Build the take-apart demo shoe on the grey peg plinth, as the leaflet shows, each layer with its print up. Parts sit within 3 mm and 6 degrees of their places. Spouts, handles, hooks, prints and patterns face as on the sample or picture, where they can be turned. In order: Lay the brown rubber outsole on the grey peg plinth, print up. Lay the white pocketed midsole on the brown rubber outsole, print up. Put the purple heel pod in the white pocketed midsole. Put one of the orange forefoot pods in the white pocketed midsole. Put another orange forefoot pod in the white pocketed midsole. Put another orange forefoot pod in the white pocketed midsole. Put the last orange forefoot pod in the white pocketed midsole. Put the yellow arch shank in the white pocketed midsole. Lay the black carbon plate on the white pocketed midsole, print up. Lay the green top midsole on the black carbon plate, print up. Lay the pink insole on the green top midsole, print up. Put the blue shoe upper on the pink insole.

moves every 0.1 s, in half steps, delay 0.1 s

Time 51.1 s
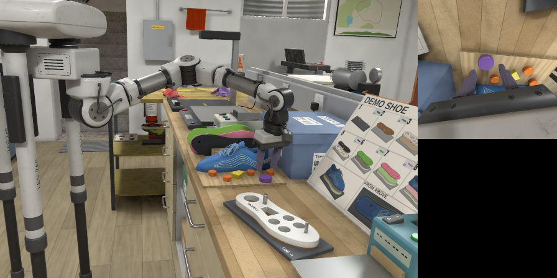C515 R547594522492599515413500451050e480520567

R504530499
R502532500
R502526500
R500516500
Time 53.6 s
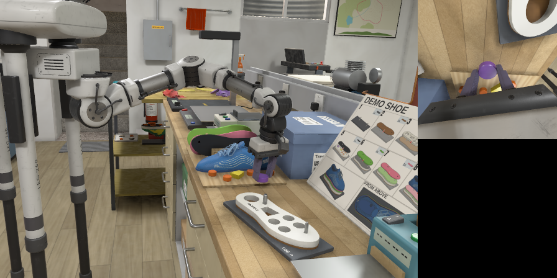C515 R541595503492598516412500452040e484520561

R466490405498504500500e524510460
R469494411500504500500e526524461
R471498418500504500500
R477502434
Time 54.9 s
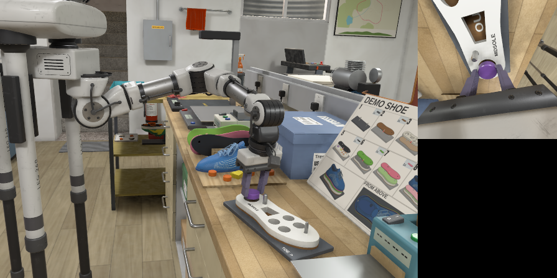C515 R531595474492598516410500455040e493524545

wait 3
R500502500
hold
R500506498
R500508498
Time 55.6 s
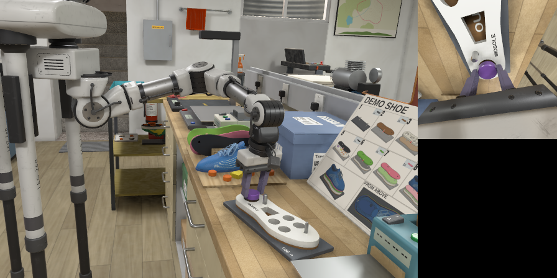C515 R531595474492598516410500455040e493524545

R500510500
R500508500
R500508500
R500506500
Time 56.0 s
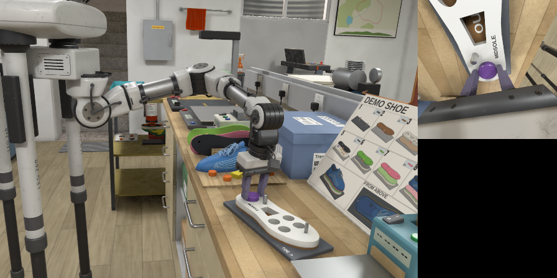C515 R531597474492598516410500455040e493525545

R500504500
hold
hold
hold
R500500500500502500510
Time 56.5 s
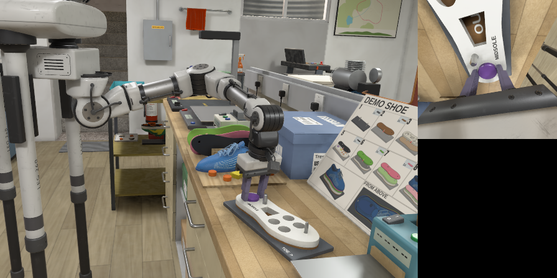C515 R531598474492598516410500455040e493526545

R500500500500502500508
R500500500500500500500
hold
hold
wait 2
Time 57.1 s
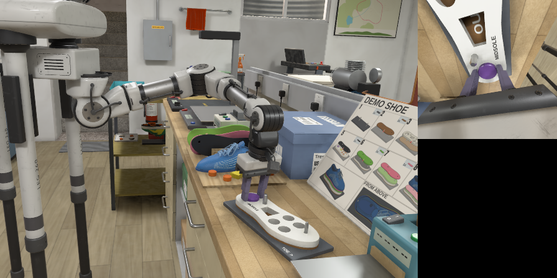C515 R531598474492598516410500456040e493526545

hold
R500494500
R500486500e496486499
R499484504
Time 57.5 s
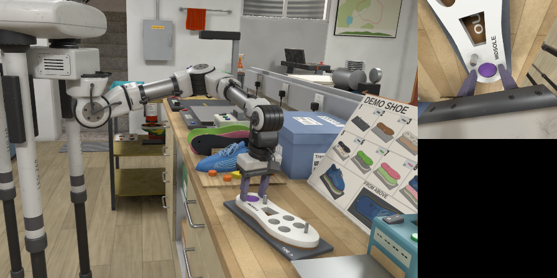C515 R531598474492598516410500456048e493525545

R496488509500502500500
R489492523500504500500
R481492541500506500500
R473490560500508500488
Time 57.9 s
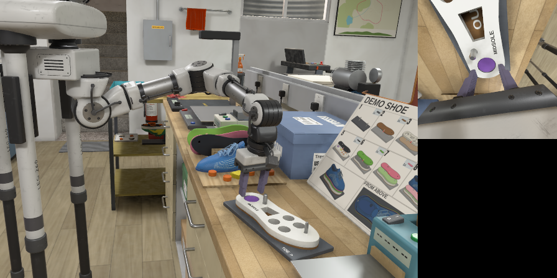C515 R530595476493598516410500457048e492523547

R464492574500510500500e461480571
R460494583500512500500e452478577
R458494587500512500500e444480578
R457494590500512500500e443506583
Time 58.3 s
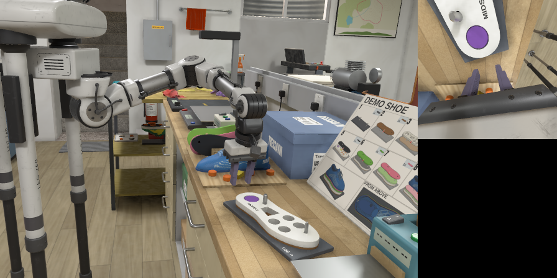C515 R523593491494599516407500464036e484519561

R457494590502514502500e442526585
R459496589500514502500e436520578
R459496589500512502500e428502570
R460496585502512500500e426496562
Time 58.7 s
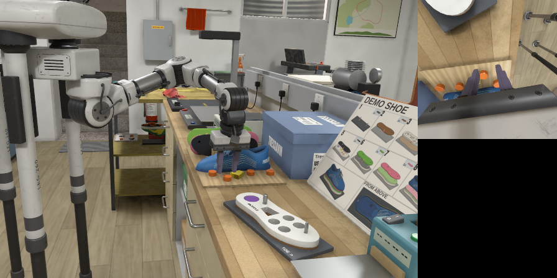C515 R514592510496599516404500473036e471522579

R462498576502512500500e428498553
R469504562500508500500e440502541
R478508546500506502500
R488510527
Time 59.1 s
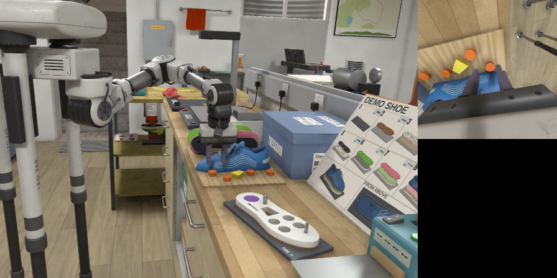C515 R506592527497599517402501481036e456522591

R494510512
R499508504500500500500
hold
hold
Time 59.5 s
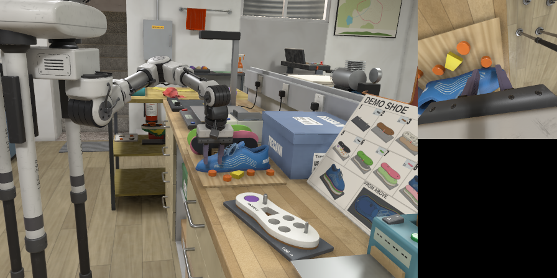C515 R504594531497599517402500483036e452523593

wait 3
R500510498
R501522496
R501532496
R501536496
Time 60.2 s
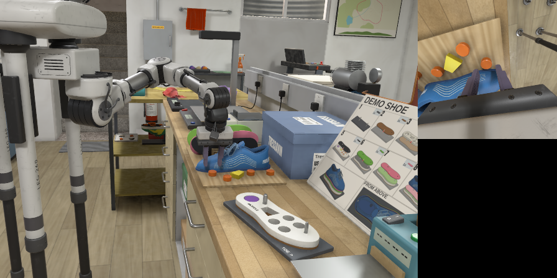C515 R504596530497599517401500483036e453524593

R502530498
R500518498
R500506500
R500502500
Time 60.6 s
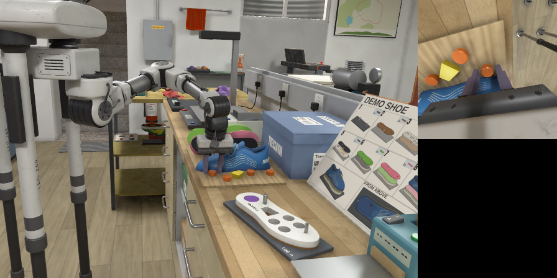C515 R504602530497598517402500483036e455527593

R500500500502500500483
Re502492498
R500500500
hold
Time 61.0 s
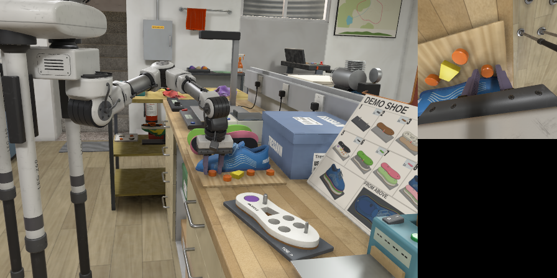C515 R504602530497598518401500483036e455527593

hold
hold
R500500500500500500492
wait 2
R502494500
R503488495
R509478484
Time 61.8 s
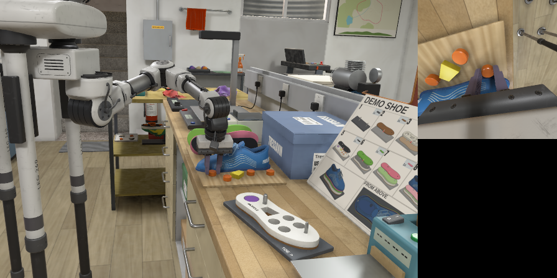C515 R505602530497598518401500483026e455527593

R516470470500502500500
R528468451
R538470432e559484454
R545476418498502500500e570486439
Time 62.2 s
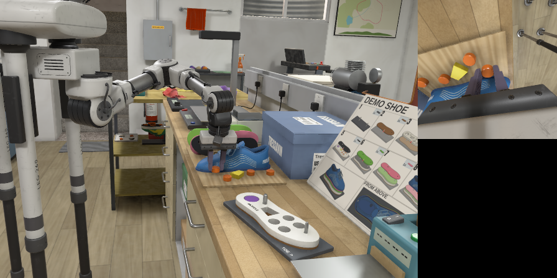C515 R508596523497598518401500484026e461525589

R548482413
R549484411
R549484411500502498500
R549484411e560500421
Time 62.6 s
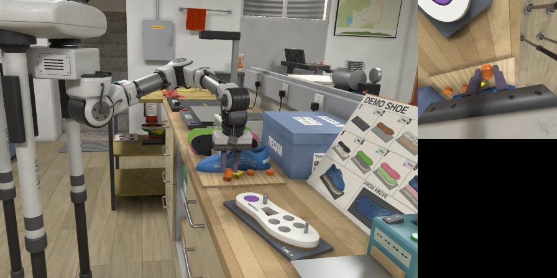C515 R518592505497598517401500484026e476523574

R549484411500502500500e555496416
R549484411500502500500e550498413
R549486411e544504414
R550488413498502498500e539504411
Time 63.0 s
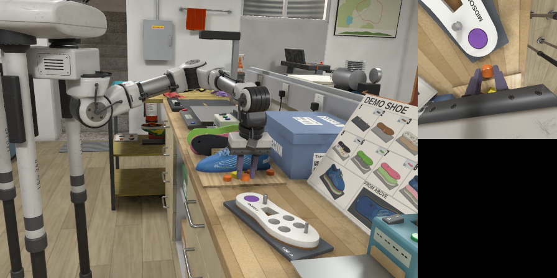C515 R528588486497598518401500486026e488523556

R548490413
R548496415500502498500
R546504416
R548510415500502500500
